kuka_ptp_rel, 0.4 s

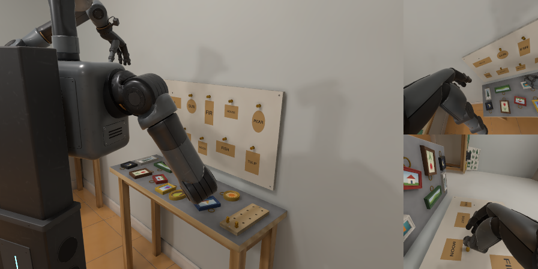R joints 6 31 -38 104 -37 -24 8, 610 -110 203, 86 -25 -45, 40 87 28, 15, tips 17 32 123, 25 63 124, 6 63 124, -13 40 67. L joints 85 77 -39 103 -96 99 -135, 504 168 584, 0 0 -100, -100 0 0, 96, tips 17 13 122, 29 -106 123, 6 -107 125, -18 -107 121. Torso joints 688. Base. Camera -539 -595 596, 91 32 -26, 34 -94 2

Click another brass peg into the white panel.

R: PTP_REL {A1 -13.55, A2 10.46, A3 5.89, A4 12.19, A5 8.89, A6 1.76, A7 4.78}
R: GRIP(16.6)
L: PTP_REL {A1 0.06, A2 0.07, A3 0.07, A4 0.03, A5 0.10, A6 0.10, A7 0.01}
